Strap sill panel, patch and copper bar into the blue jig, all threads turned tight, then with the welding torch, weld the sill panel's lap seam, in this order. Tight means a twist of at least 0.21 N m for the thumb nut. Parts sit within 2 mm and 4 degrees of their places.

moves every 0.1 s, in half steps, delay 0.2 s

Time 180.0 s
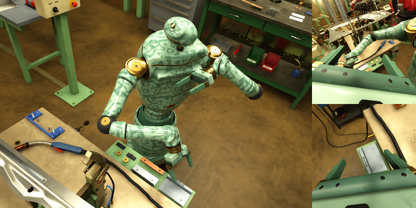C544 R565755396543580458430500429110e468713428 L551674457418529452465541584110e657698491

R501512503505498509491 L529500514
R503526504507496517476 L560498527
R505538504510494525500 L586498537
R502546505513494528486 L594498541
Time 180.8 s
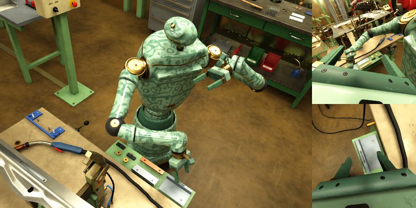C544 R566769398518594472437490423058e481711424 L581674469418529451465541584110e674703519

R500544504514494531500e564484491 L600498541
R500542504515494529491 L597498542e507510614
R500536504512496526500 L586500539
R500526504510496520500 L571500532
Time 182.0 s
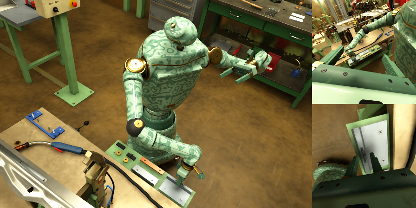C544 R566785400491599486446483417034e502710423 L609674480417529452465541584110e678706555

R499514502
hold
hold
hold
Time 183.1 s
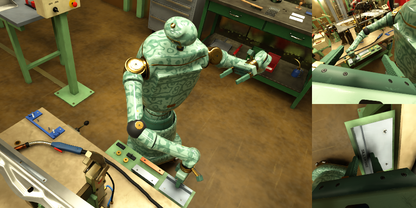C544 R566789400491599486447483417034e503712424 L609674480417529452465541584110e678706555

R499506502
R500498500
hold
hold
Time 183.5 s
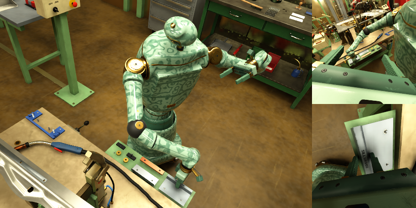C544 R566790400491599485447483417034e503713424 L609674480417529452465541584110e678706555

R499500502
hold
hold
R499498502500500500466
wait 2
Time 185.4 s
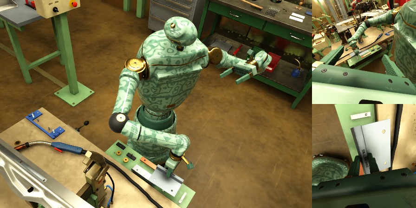C544 R541770404492599485453483413024e477699421 L609674480417529452465541584110e678707555

R387500523500492500500
R387500523500492500500
R388500521501490503500
R389498522501490503500
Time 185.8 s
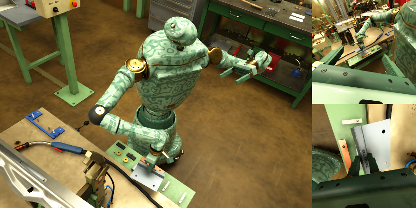C544 R521770408494599484458483411024e454696430 L609674480417529452465541584110e678707555

R389498522502490501500
R389498524500490500500
R390498527499490502500
R390498527499492502500
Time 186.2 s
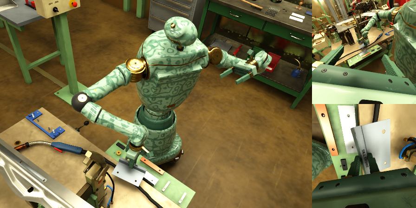C544 R497770412495599484465483408024e435692445 L609674480417529452465541584110e678707555

R391498532502490501500
R393498538502490501500
R400498547499488502500
R406498557499486502500
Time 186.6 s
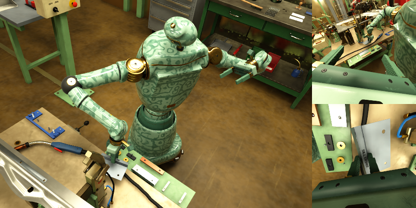C544 R474770418496599484473483405024e421685466 L609674480417529452465541584110e678707555

R423500576501486503500e474466605
R446498589502486501500e484466603
R468498589500486500500e493466588
R479500576500488500500e499468571
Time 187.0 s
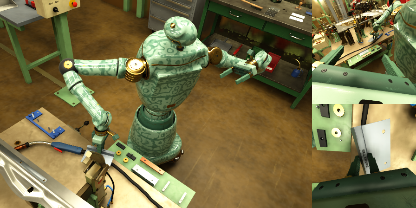C544 R458770433497598483483483403024e416678488 L609674480417529452465541584110e678707555

R490498544
hold
hold
hold
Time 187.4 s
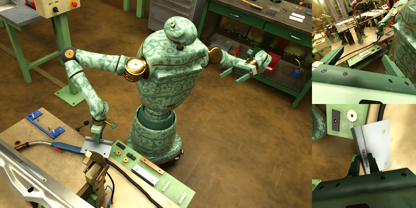C544 R455770443498599483488483402024e416673498 L609674480417529452465541584110e678706555

B500500499
B498497492
B495492479
B492486464
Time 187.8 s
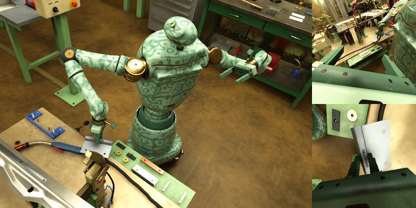C544 R454769444498599483487483402024e415673498 L609674480417529452466541585110e678706554

B489481452
B486476441
B484474432
B483472427
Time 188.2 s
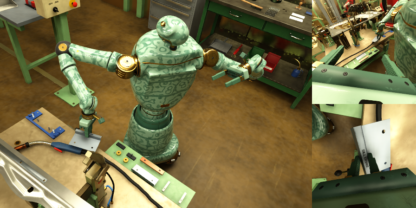C544 R432770457495599484474483405024e401673516 L590674472411529464478541588110e668706536

B483472426
B483473429
B485475436
R502496501499498502500 B487478444
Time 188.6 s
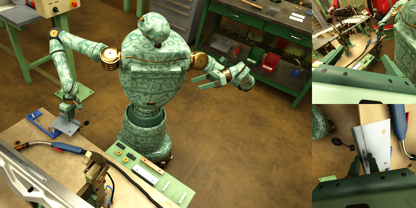C544 R401770484492599485455483413024e384673548 L559674464406529484497541591110e650706511

B490483457
B493488471
B497494486
hold
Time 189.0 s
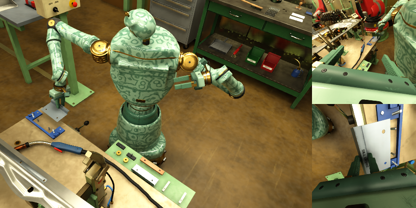C544 R386770504490598486444482419024e377673570 L539674464405529496509541591110e635706497

R503498499
hold
hold
hold
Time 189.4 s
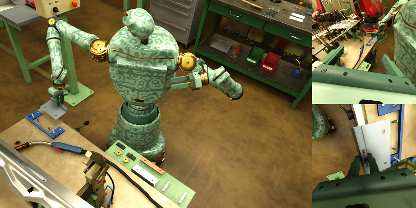C544 R385770505490598486444482419024e376673571 L538674463404529497510541591110e634706496

hold
R492504480
R481512460500498500500
R472518442500496500500
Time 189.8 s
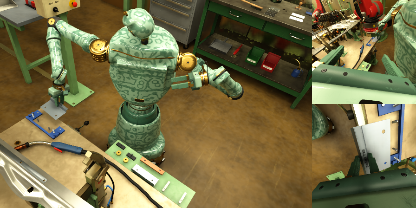C544 R384770504490598486444482419024e375674570 L538674464404529497510541590110e634706496

R469520436499496502500
R474522448499496502500
R483522465
R493514483
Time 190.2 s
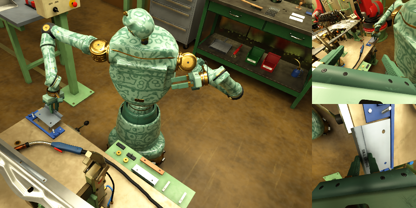C544 R379775491490599486446483418024e370679558 L538674463404529497510541591110e634706497

hold
hold
hold
hold
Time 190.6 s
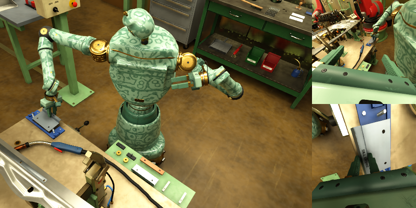C544 R378777489490598486446483417024e369680555 L538674463404529497510541591110e634706497

hold
R499496502
hold
hold
R499498502
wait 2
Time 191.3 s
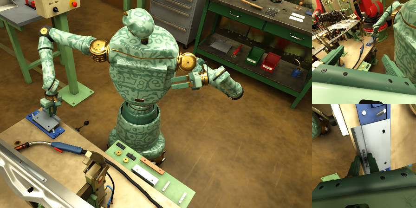C544 R378777489490598486446483418024e369680555 L538674463404529497510541591110e634706496

R500500500
R499504502
R499506502498498499500
R499508502
R499508502
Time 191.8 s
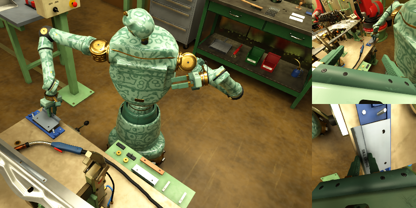C544 R377778490490598486446483417024e369680555 L538674463404529497510541591110e634706496

R500508500
R500508500
R502506501
R502506501
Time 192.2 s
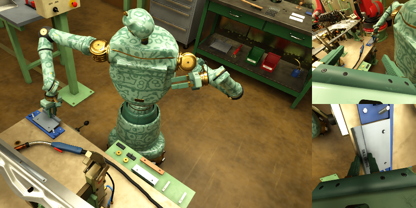C544 R377780490491598485447482417024e369681554 L538674463404529497510541591110e634706496

R500508500
R500508500
R500508500
R500508500
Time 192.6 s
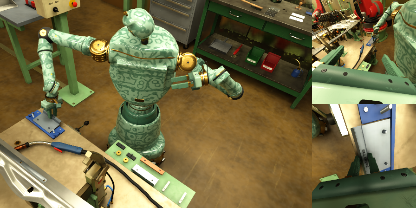C544 R377782490491598485447483417024e368681552 L538674463404529497510541591110e634706496

R500508500
R500506500
hold
hold
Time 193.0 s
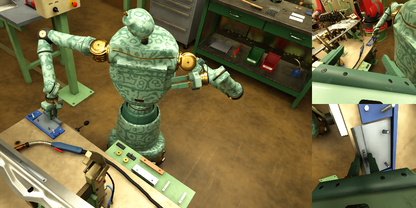C544 R377784490491598484447482418024e368682552 L538674464404529497510541590110e634706496

R500498500500500500500
hold
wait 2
R500500500500500500510
hold
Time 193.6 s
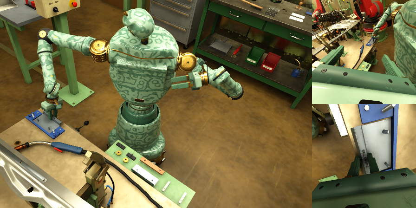C544 R377784490490598484447482418024e368682552 L538674463404529497510541591110e634706496

hold
hold
hold
hold
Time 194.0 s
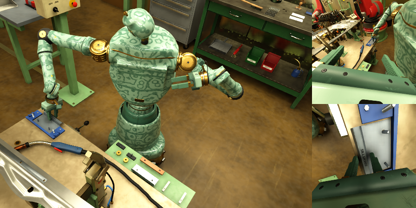C544 R377784490490598484447482418034e368682552 L538674463404529497510541591110e634706496

hold
hold
R500500500502500501500
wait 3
R502468501
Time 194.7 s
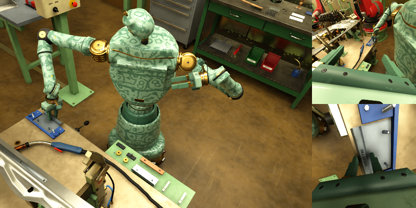C544 R377784489490598485447482417034e368682551 L538674463404529497510541591110e634706496

R508440497501500498497
R535438483498500495500
R565454462496500489500
R583476447495500487500
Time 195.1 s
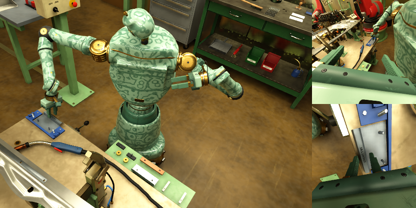C544 R382774487493598484446483417031e369679555 L538674464404529497510541590110e634706496

R593492440495500487500
R597500440495500487500
R600500439494498486497
R599500441494498486500
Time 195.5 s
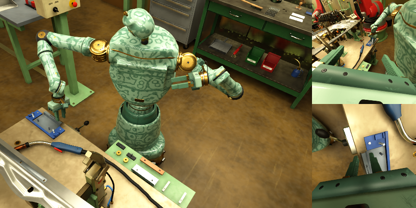C544 R402772475502598481445485418031e366684543 L538674463404529497510541591110e634706496

R597500442494498486496
R597500442494500486500
R599500441494500484500e516530408
R598498438493500483500e519522409
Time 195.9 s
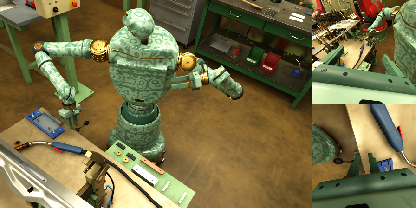C544 R421772464511597478444488418026e367692525 L538674463404529497510541591110e634706496

R596498438492498485497e527526411
R597498442494498486500e532530415
R598498443494500486500
R595498441494500486500
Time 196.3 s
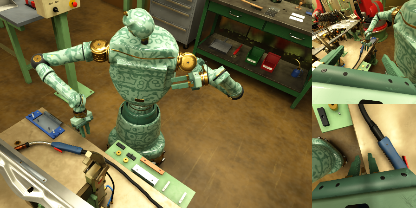C544 R444772450523594474443491418023e372698505 L538674463404529497510541591110e634706496

R595498441494498486497
R597500442494498486500
R597498440492500485500
R595498441492500485500
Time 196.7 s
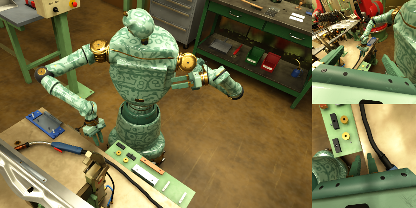C544 R465772438532590471443494418020e383704489 L538674463404529497510541591110e634706496

R595498441494500486497e564526444
R595498441494500486500e567522448
R595498441492498485500
R595498441492498485500
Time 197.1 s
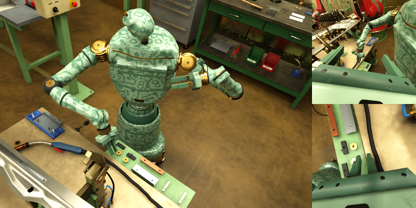C544 R484772427541585468442497418017e396710477 L538674463404529497510541591110e634706496

R595498441494500486497
R595500441494500486500
R589504445493500488500
R564520460494500490500
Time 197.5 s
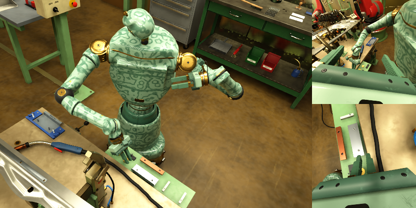C544 R507772413551578464443500418014e413716468 L538674463404529497510541591110e634706496

R534534474495500493500
R513528486
hold
hold
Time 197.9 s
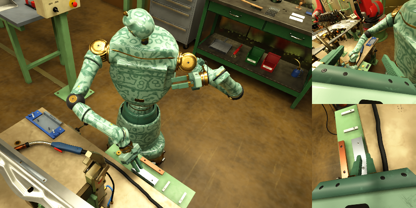C544 R515777408554575463443501418014e424721467 L538674463404529497510541591110e634706496

hold
R497500501
hold
hold
hold
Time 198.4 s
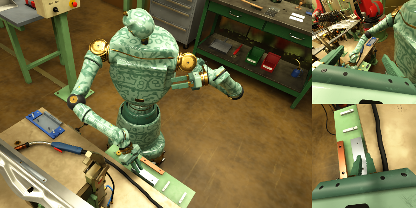C544 R514777409554575462443500418014e423721467 L538674463404529497510541591110e634706496

hold
R511504492500498500500
R523508484500496500500
R526514483500496500500
R517520488499496502500
R509524495
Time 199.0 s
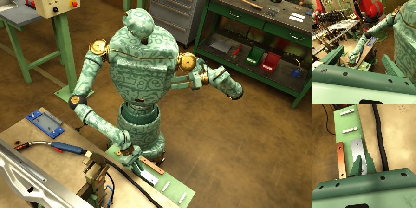C544 R518779406555575464444500417014e428721466 L538674463404529497510541591110e634706496

R502524501
R499516502
hold
R500498500
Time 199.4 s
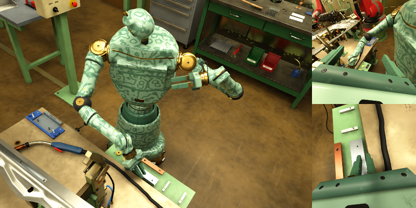C544 R519783405555576464445500416014e431724466 L538674463404529497510541591110e634706496

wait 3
R500498500
hold
hold
R500498500500500500486
hold
hold
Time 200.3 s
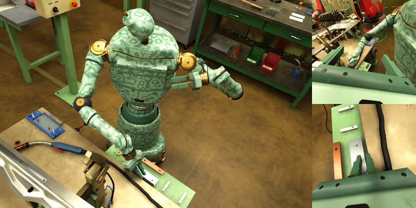C544 R519783405555576464445500416014e431723466 L538674463404529497510541591110e634707496

hold
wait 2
R502468501
R499434502
R482414509
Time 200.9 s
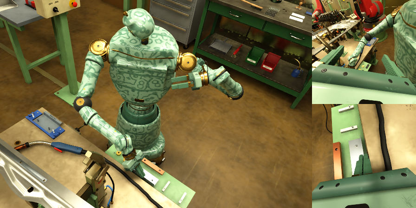C544 R519781405555576464445500416001e431722466 L538674463404529497510541591110e634707496

R462416519501500498500
R432442530
R410470539e404478529
R401490545e402484542
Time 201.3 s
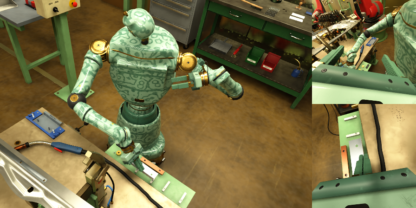C544 R511766409555575464445500416001e418715466 L538674463404529497510541591110e634707496

R398498546e404486552
R399500549
R400500547
R397500548
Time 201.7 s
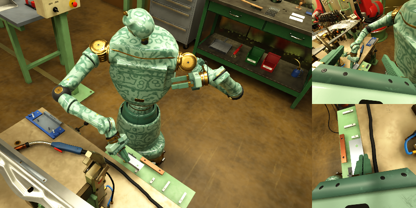C544 R490765418555575464445500416001e398712476 L538674463404529497510541591110e634706497

R398500546
R398498546
R397500548
R399500549
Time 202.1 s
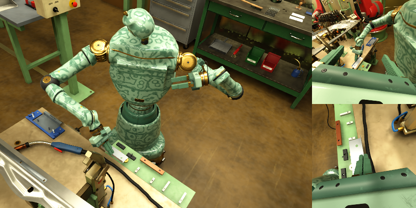C544 R471765426555575464445500416001e382708492 L538674463404529497510541591110e634706497

R400498547
R397498548
R395498547
R397500548
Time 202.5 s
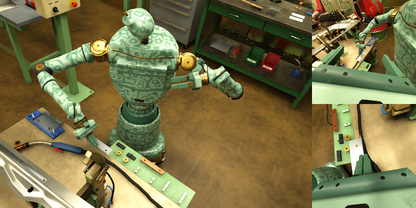C544 R447765437555575463445500416001e371701510 L538674463404529497510541591110e634706497

R398500546
R397498548502500501500
R398498546
R398498546
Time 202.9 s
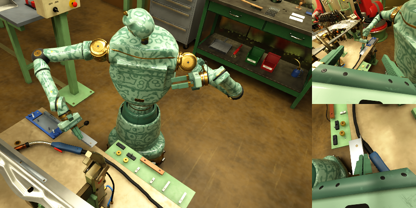C544 R425765446555575464445500417001e366692527 L538674463404529497510541591110e634706497

R398500546
R400498547
R400498547
R398498546500498500500e501488534
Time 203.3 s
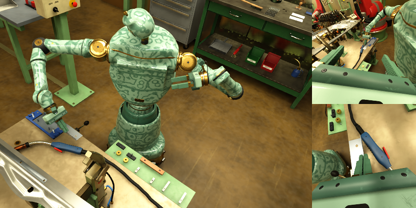C544 R406765454555575464445500417001e366684538 L538674463404529497510541591110e634706497

R401498545e503492526
R403498545e502494519
R404502547
R414510541
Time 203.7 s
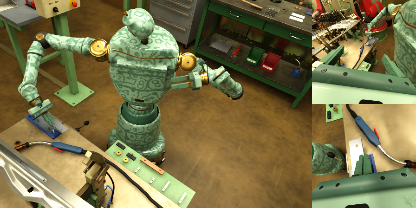C544 R384765464555575464445500416001e367682544 L538674463404529497510541591110e634706497

R426524533
R458538518
R486544506502500501500
R499530502
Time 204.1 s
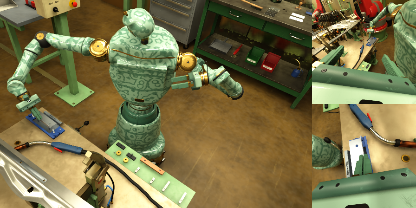C544 R367768471555575464445499416001e366684542 L538674463404529497510541591110e634706497

hold
hold
hold
R503504499
